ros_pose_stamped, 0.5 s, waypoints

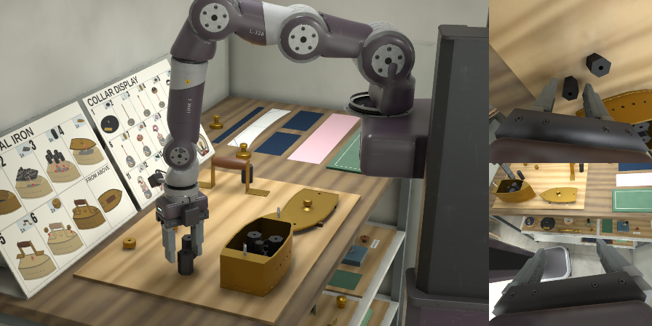R 352 -81 263, -1 68 -73, 100 1 -1, 94. L -11 562 54, 0 -1 -100, 63 -78 1, 50. Base. Camera -1384 240 818, 92 13 -37, 14 -99 1
right_pose: {position: {x: 0.3516, y: -0.0811, z: 0.2631}, orientation: {x: -0.657, y: -0.659, z: -0.255, w: 0.262}}
right_gripper: {position: 0.0940}
left_pose: {position: {x: -0.0110, y: 0.5620, z: 0.0539}, orientation: {x: 0.943, y: 0.334, z: -0.001, w: 0.003}}
left_gripper: {position: 0.0498}
base: {forward: 0.0000, left: 0.0000, turn_left: 0.000}

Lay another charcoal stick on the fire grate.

right_pose: {position: {x: 0.3518, y: -0.0810, z: 0.2630}, orientation: {x: -0.657, y: -0.659, z: -0.255, w: 0.263}}
left_pose: {position: {x: -0.0113, y: 0.5618, z: 0.0541}, orientation: {x: 0.942, y: 0.334, z: -0.001, w: 0.005}}
left_gripper: {position: 0.0155}
base: {forward: 0.0000, left: 0.0000, turn_left: -0.001}
